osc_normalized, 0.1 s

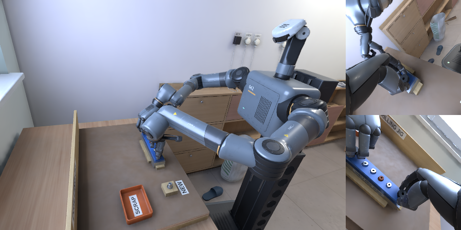R 597 -150 103, 0 0 -100, 95 31 0, 21, tips 17 27 123, 25 65 125, 6 65 124, -13 40 61. L 565 36 102, -1 1 -100, 26 97 1, 21, tips 16 -28 124, 25 -66 124, 6 -64 125, -13 -40 61. Base. Camera 711 678 637, -25 -85 -46, -97 22 12

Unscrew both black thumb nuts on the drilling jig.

[-0.005, 0.004, 0.006, -0.003, -0.005, 0.287, 0.88, 0.000, 0.000, 0.000, -0.006, -0.012, -0.006, 0.000, -0.011, -0.002, 0.000, 0.000, -0.009, -0.001, -0.001, 0.006, 0.000, 0.002, 0.288, 0.88, 0.000, 0.000, 0.000, 0.000, 0.000, 0.000, 0.000, 0.000, 0.000, 0.000, 0.000, 0.000, 0.000, 0.000, 0.000]
